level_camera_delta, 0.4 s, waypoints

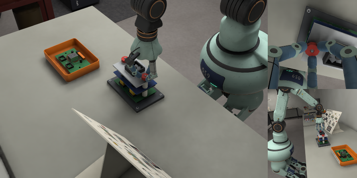R 35 613 688, -1 100 0, -43 0 90, 22, tips 0 -19 145, 16 9 146, -17 9 146. Base. Camera 732, 0 70 71, 100 0 0

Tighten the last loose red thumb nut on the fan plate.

R500500500499600499485t500508497i488494494m510494495
